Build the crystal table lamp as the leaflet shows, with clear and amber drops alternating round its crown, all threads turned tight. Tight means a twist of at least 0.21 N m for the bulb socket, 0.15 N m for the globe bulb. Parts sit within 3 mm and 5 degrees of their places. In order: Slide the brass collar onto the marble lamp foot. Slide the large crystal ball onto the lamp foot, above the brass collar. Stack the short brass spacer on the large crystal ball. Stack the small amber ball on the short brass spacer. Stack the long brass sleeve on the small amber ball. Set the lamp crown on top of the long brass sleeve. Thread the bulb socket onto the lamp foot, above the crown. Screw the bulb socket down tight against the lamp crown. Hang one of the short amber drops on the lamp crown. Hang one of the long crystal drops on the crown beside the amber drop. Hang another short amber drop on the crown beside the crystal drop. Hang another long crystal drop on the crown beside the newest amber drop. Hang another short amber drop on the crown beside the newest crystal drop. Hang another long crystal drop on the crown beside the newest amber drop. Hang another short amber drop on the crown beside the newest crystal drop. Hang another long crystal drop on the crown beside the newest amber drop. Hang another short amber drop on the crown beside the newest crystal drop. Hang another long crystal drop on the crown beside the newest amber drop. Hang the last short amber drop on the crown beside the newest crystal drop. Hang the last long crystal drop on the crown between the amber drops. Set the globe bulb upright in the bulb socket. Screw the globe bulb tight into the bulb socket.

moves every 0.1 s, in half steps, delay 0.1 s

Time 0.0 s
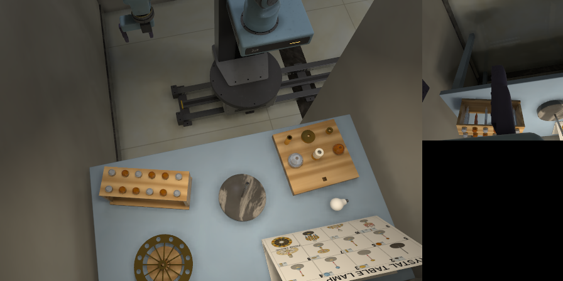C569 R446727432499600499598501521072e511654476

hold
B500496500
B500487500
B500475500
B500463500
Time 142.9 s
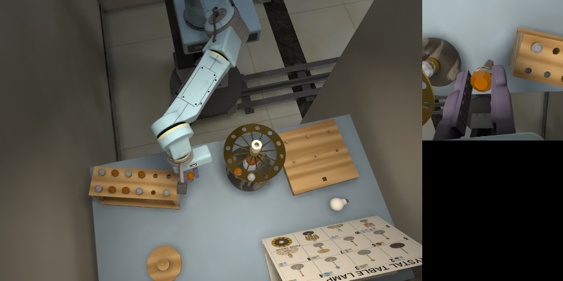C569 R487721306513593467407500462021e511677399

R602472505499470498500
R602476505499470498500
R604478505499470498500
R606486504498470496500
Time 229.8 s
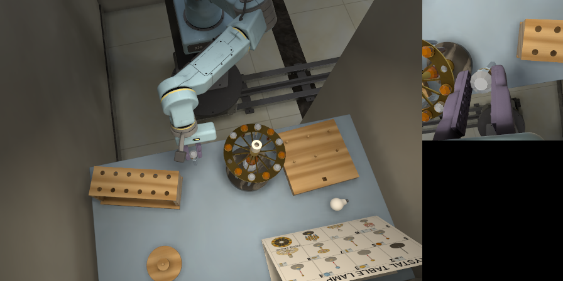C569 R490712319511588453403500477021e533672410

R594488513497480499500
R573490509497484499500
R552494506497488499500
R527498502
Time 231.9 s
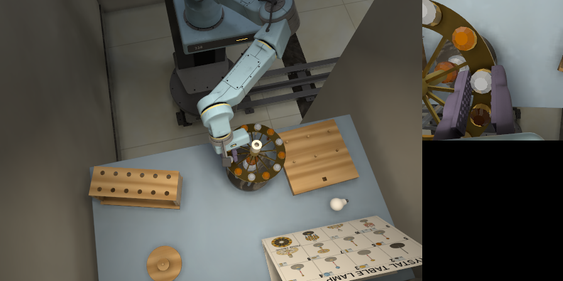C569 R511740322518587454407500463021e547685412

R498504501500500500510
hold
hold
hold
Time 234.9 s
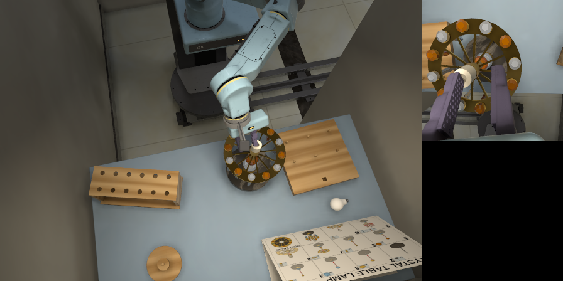C569 R523711325518587454407500463031e551671421

B500546501
B500553501
B500557501
B500557500
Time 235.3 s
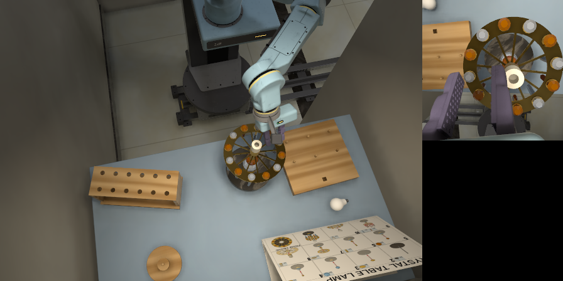C569 R546711330518587454407500463031e573671426

B500554500
B500545501
B500535501
B500523500
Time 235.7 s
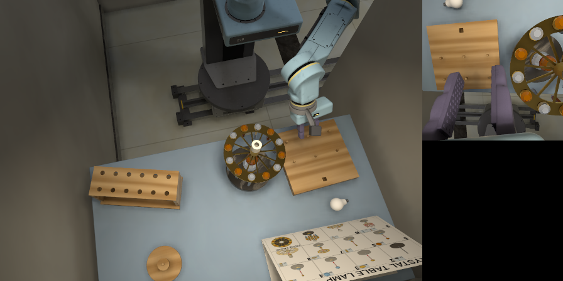C569 R566711334518587454407499463031e593671430

hold
hold
hold
hold
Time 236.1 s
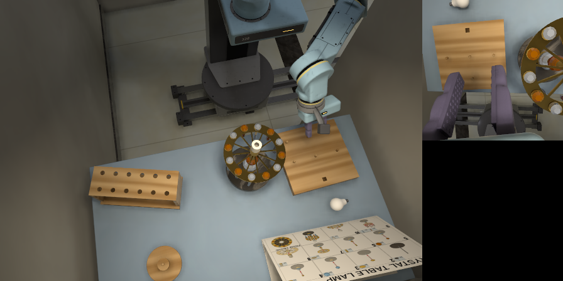C569 R567711334518587454407500463031e595671430

hold
hold
R507514495495478513500
R513528490490452528522
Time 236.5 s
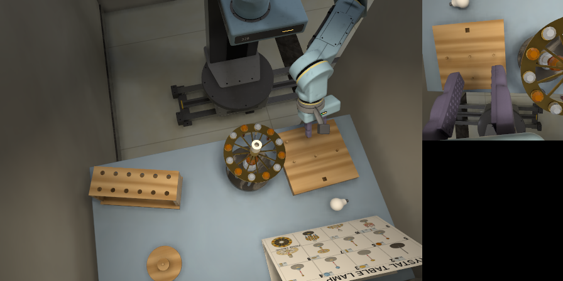C569 R568713334518587453410495457031e595672430

R519540483486430540500
R521544483483418548500e503510497
R523548482482414551500e507514495
R525550481483412553500e504514494
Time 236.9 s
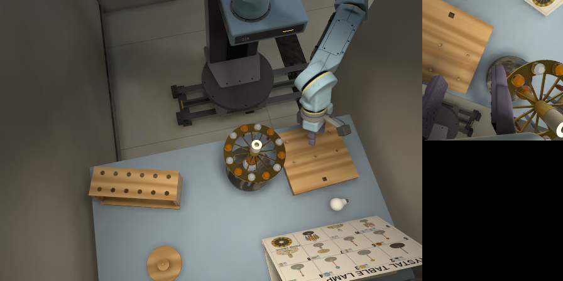C569 R573722330516587452456463418053e596674430

R524550479483412553500e501512493
R525550481483412554500e501512491
R525548483485412554500e501514491
R523550482486412555500
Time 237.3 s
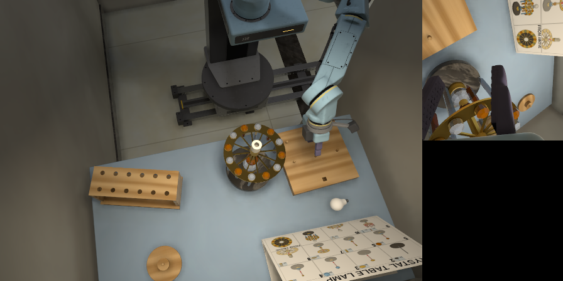C569 R579733326513586451533449420053e596677428

R522550480485414554500
R525550481488412555500
R524548484488414555500e497518488
R524550484489412557500e498524486
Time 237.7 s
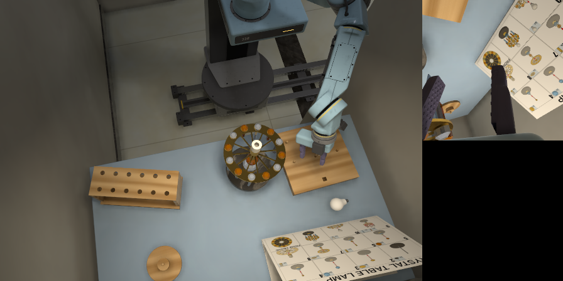C569 R584744322510586449590470468053e595680425

R523548482489414557500e496524484
R525550481490414556500e495526483
R525550481490414556500e492526481
R523550482490414556500e492528481
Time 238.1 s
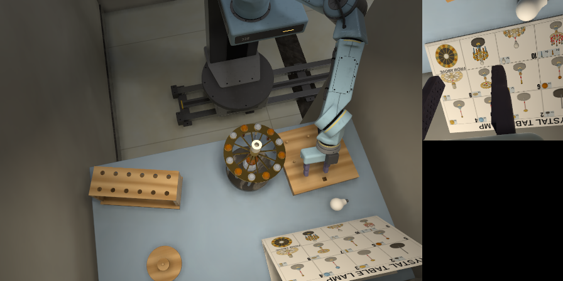C569 R589755317507585448593513534053e594686421

R523550482490414556500e492532481
R525550481491414558500
R523550482493416557500
R523548482494414559500
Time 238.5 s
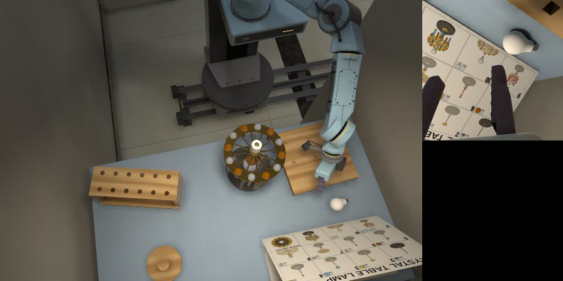C569 R595766313505584446541547578053e592694416

R523550482494414559500
R525550481496416558500
R523550482496416558500
R523548482497420555500e492556486
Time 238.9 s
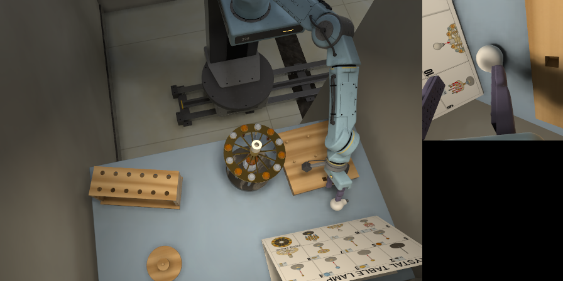C569 R600777309502584445463552577053e589704412

R518538486497434546500e495550489
R513528490498452533500e495536493
R507514495498474516500
hold
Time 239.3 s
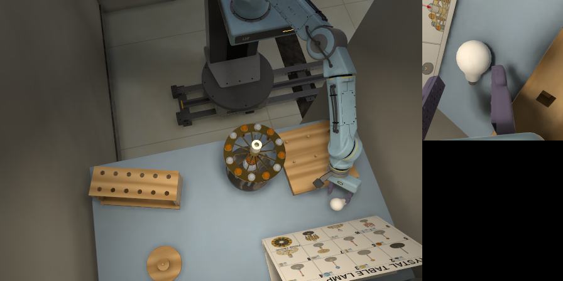C569 R603784307501583444425538555053e588713410

R500498500500500500500
hold
hold
hold
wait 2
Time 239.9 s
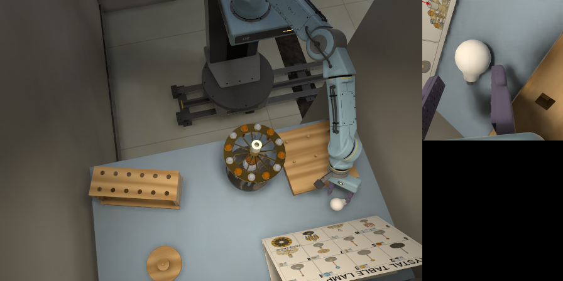C569 R603783307501583444425538555053e588712410

R497500499
hold
hold
hold
R505510496495504504500
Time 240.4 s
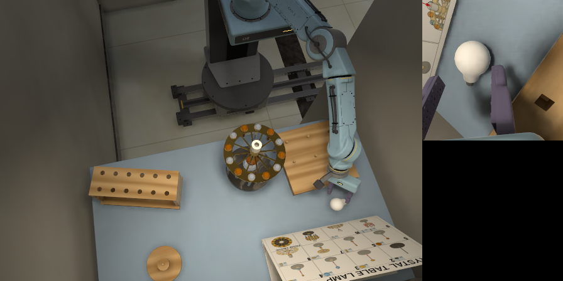C569 R603783307501583444425538555053e588712410

R509522490491506510500
R511530485489506511500
R506530482490506508500
R501530482493504505500
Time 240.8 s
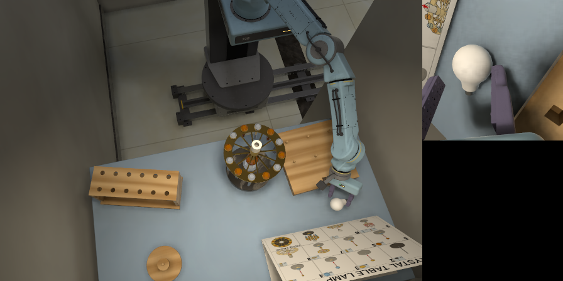C569 R604789304492579439425536556053e589725410

R501526482
R502516488
R502506495
hold
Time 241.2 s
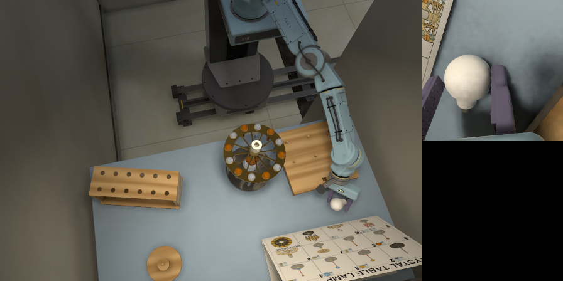C569 R605793301491578438426536556053e583735408

hold
hold
R500498500500500500482
hold
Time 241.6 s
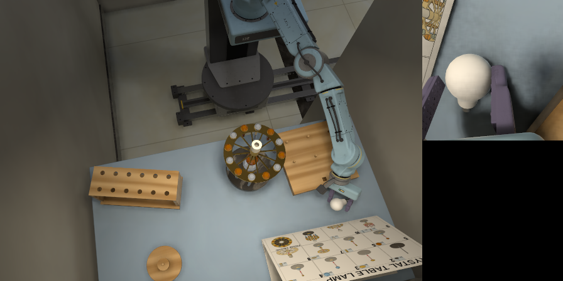C569 R605792301491578438426536556051e583735408

hold
hold
hold
R500502500500500500493
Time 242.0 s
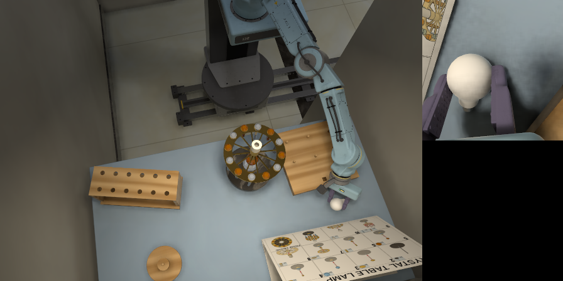C569 R605792301491578438426537556041e583735408

R500502500500500500504
hold
hold
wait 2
R500484500
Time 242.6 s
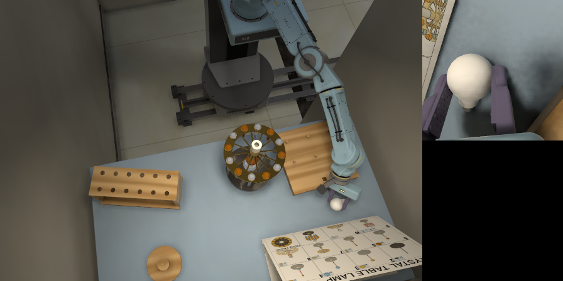C569 R605792301491578438426537556041e583735408

R499466498501500502500
R499454498
R494454502500502506500
R486440508500506515500
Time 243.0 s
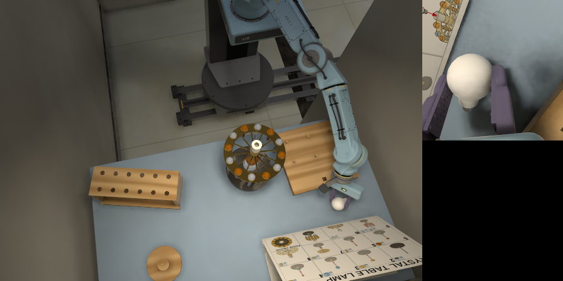C569 R604785301490578438425535556040e586727409

R470424512497508525500
R453414522498510531500
R439410529497510536500
R429410533498510538500e552444542
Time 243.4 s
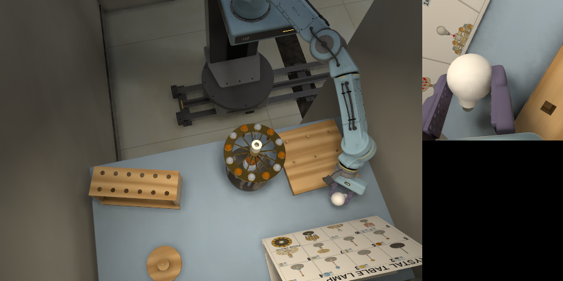C569 R597769305472573438423522560040e596712415

R424412536499512539500
R424414536499512539500
R424414536496512538500
R424416536496512538500
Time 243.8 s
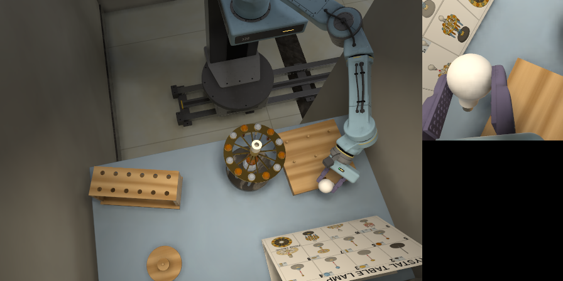C569 R580750312448561440425501566040e605703424

R426416535496512538500
R425412533496512538500
R426412535496512538500e522500521
R424416536496512538500e520510518
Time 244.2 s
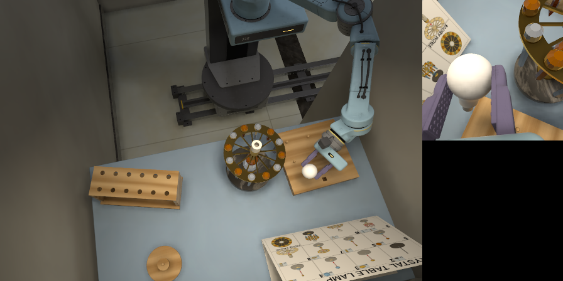C569 R564732320429542444433483572040e610700429

R424418536496510538500e517512515
R420420537496510538500e513514512
R419426540495510536500e513526505
R417440540495510535500e508534499
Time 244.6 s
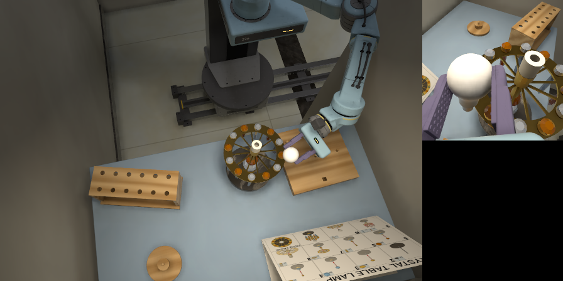C569 R546714328416519449446468578040e613703432

R422458536496510532500e504544494
R437474530497508525500
R456484520499504518500
R479494511499502509500
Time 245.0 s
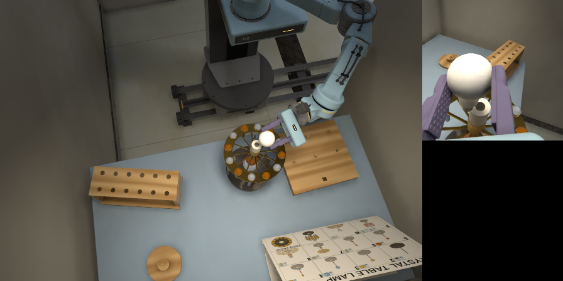C569 R531706335411499454458460582040e613711431

hold
hold
R500502500
hold
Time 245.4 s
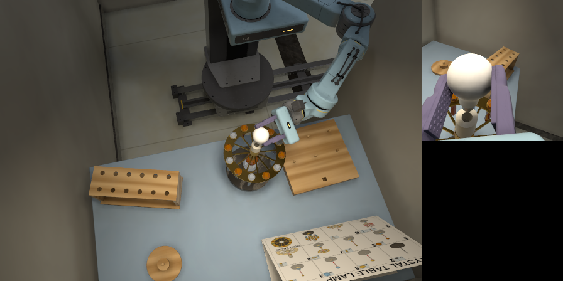C569 R529705336411497455460459582040e613712431

hold
R498508501
R498516501498500501500
R497518499
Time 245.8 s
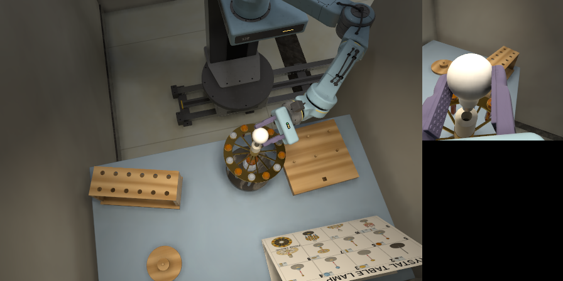C569 R529707336411497455460460582040e614713431

R497516499
R498514501
R500514500
R500514500
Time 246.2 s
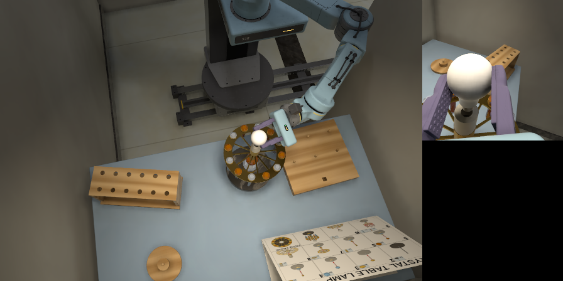C569 R529710336411496455460460582040e614716430

R500514500
R500514500
R500514500
R500508500
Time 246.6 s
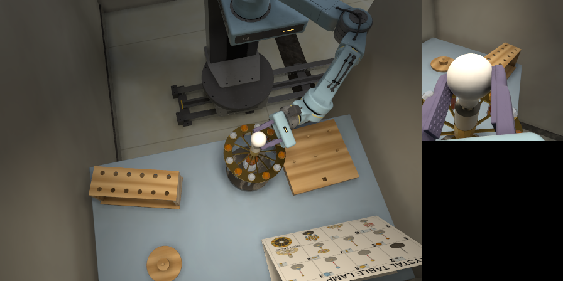C569 R529713336411496455460460583041e614718430

hold
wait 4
R500506500500500500515
hold
R499504498
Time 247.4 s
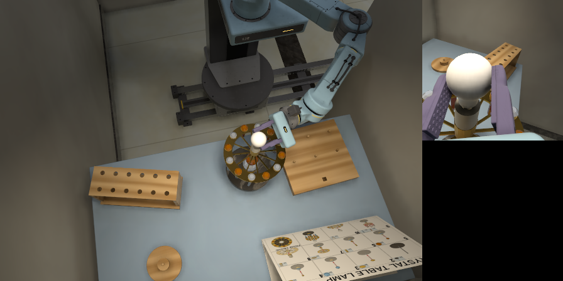C569 R528714337411496455460461583050e614719430

hold
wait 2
R498500501
R497498503503500497500
R494498502511500480500
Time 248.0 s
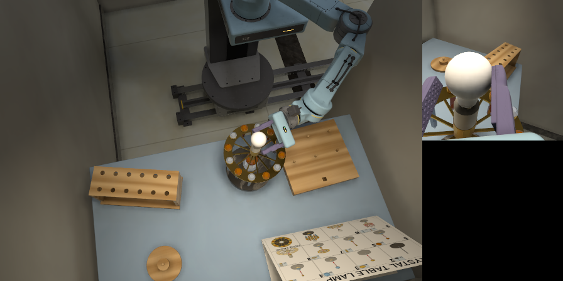C569 R528714337411497455460460582056e614717431

R494500500518500465500
R494500500521502457500e465360499
R495504498522502454500
R495504498524500453500
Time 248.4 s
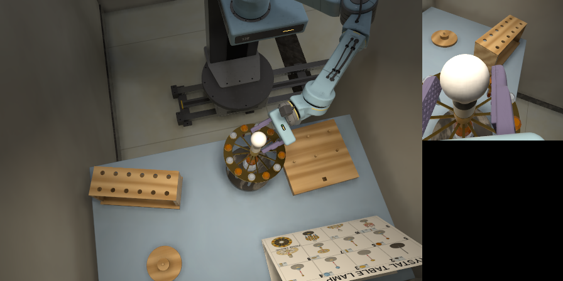C569 R527714337415530458449462577056e607689431

R495504498522500454500
R495504498522500454500
R495504498525498455500
R494504496533488458500e403432486
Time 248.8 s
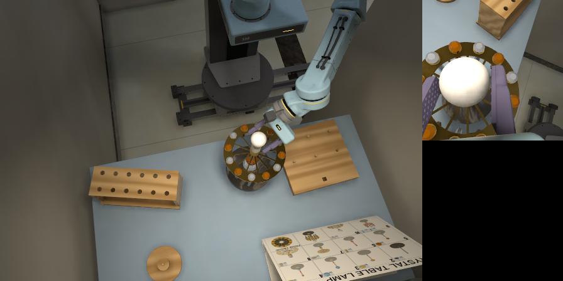C569 R526715336431564466436468570056e588666429

R496506495539480464500
R494506496534484467500
R495506498521494468500e411470483
R497510499517498467500e403472486
